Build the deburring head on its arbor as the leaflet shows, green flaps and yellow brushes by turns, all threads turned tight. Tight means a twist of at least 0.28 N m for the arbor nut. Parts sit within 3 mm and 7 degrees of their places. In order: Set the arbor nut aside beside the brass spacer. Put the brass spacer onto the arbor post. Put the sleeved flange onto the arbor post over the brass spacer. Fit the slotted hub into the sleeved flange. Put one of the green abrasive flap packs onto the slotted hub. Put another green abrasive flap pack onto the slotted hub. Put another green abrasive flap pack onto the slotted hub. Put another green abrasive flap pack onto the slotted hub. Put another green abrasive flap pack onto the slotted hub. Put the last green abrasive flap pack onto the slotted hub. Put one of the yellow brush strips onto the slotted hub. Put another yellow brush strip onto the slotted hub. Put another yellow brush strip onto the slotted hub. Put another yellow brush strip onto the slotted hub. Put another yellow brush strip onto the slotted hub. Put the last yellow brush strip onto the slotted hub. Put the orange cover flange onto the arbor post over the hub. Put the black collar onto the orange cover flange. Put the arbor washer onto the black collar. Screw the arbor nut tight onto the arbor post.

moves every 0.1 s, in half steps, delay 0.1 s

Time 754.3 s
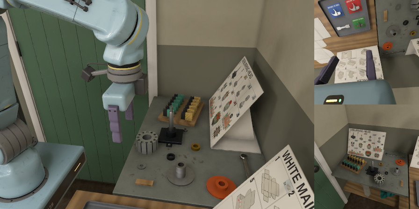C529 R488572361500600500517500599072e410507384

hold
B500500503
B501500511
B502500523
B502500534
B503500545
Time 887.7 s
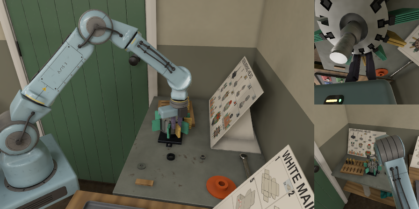C529 R522634445500600501593500535015e455535437

R504494501
R502488501
R502472504
R504456505500498500500
R509452517500490500500
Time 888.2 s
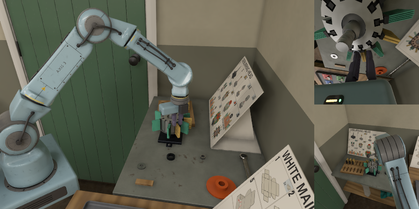C529 R523629446500600501593500536015e455534437

R522462537498480499500
R537480561497470500500
R546498578496460499500
R551510587497454498500
R551514592498452496500
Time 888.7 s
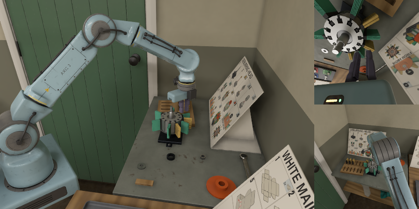C529 R532623460501600499581500559015e457538441

R544514594498452496503
R531514597498454496503
R513512601498454496500
R498512602499452494500
R486512603499452494500
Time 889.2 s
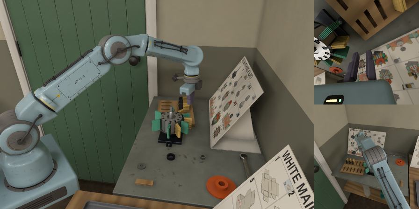C529 R540626486505600498548500588018e465556451

R484512603499454494500
R484520596499458494500
R488530579501464496500
R490538555501474498500
R495544529501488498500
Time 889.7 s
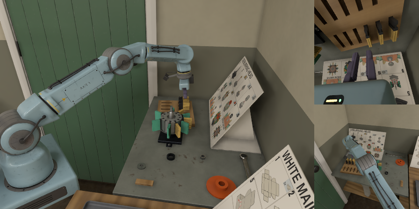C529 R536632510509600500511499599018e465570462

R499536512501496498500
R500522503
R500508500500500500500
R500502500
R500500500
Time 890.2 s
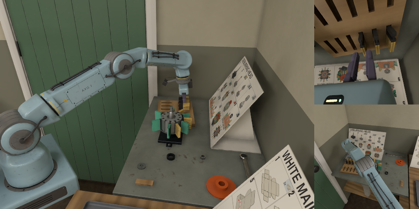C529 R536639512510600501508499600018e465575464

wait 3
R500504500
R500512500
R498522499500498500500
R500526497
R500524497
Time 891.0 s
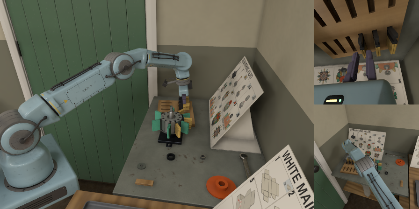C529 R536641512510600501507498600018e465575464

R500518497
R498512499
R500506500
R500504500
hold
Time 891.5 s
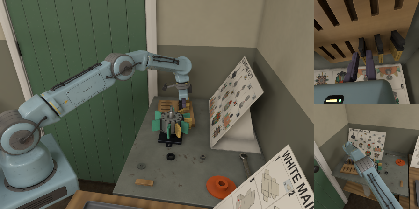C529 R535645512510599501507498600018e466576465

hold
R500500500500500500482
hold
hold
hold
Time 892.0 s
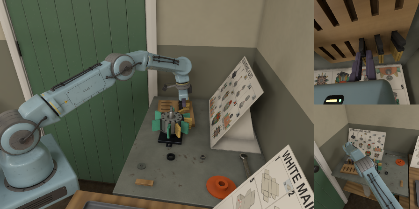C529 R535646512510600501507498600010e466576465

hold
hold
hold
hold
R500492500
R500482500500498500500
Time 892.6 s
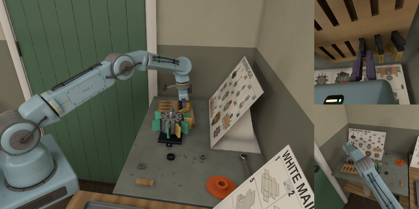C529 R535646512510600501507498600009e466576465

R496462495500492500500
R490450487500482500500
R475446473500460500500
R464454462500440500500
R455458450500426500500
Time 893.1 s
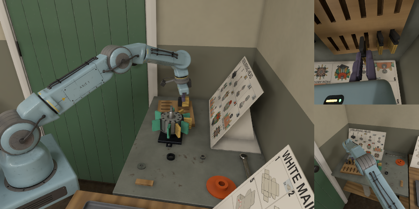C529 R533636509510599503490498600009e463565461

R450462447500418500500
R449464445499416502500
R447466447497416500500
R449466445500416500500
R447466444500416500500
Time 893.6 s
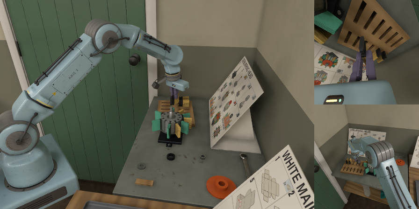C529 R520626496507599509425499566009e458541444

R451468442500416500500
R458470440500416500500
R478478433499420502500e502474428
R498490430499428502500
R513506440499446502500
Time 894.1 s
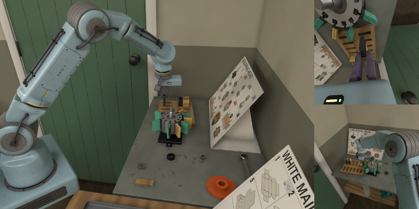C529 R508617480500599512400500495009e454529425

R516514457500464500500
R510516477500480500500
R505510491
hold
hold
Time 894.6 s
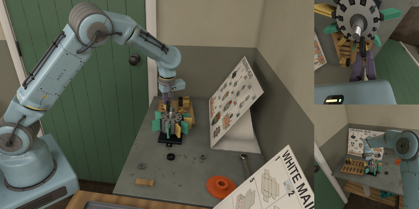C529 R511619470496599511407501465009e458530417

hold
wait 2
R499500502502500501500
R498500506
R495502509
R496506512
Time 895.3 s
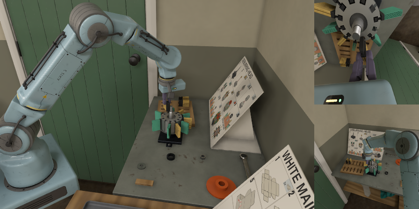C529 R510620471496599512406500465009e458530417

R498508506
R500510503
R500508500
hold
hold
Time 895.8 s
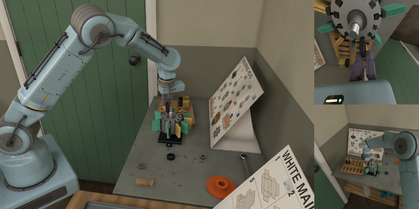C529 R510622472496599512406500465009e459531418

R500500500
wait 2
R500508500
R500516500
R500530500
R500540500
R500542500
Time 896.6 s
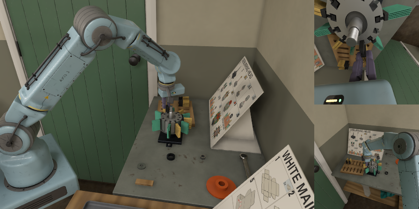C529 R510626472496599512406500465009e460532419

R500536500
R498522499
R498510499
R500502500
hold
